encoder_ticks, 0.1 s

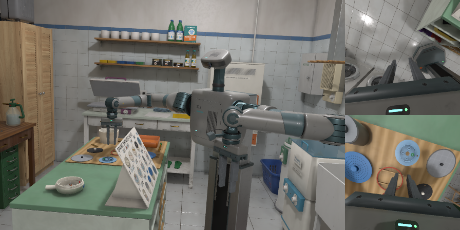R joints 112 106 -113 117 -96 91 -40, 330 -617 98, 0 1 -100, 79 -62 0, 30. L joints 109 75 -101 128 -82 93 -136, 437 393 200, 0 0 -100, -17 -99 0, 44. Torso joints 734. Base. Camera 1272 1002 640, -66 -73 -18, -75 66 5
3327,3256,760,3384,957,3084,1599,30,3283,2897,901,3509,1117,3102,496,44,734,0,0,2048

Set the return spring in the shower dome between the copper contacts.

3330,3356,807,3363,935,3131,1496,30,3283,2897,901,3509,1117,3102,496,44,735,0,0,2048
